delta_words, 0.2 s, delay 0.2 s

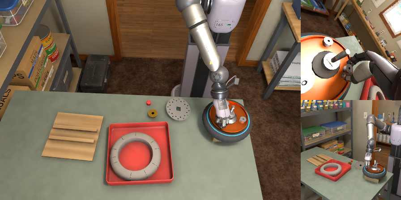R 283 864 515, 0 100 2, 19 2 -98, 28, tips 12 19 104, 20 59 105, 5 60 105, -8 34 52. Base. Camera 984, 0 81 58, 100 0 0

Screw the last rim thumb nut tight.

R left 3 up 1 near 3 ccw 42 close 1t501500500i500499500m500500500r500500501 B500500500
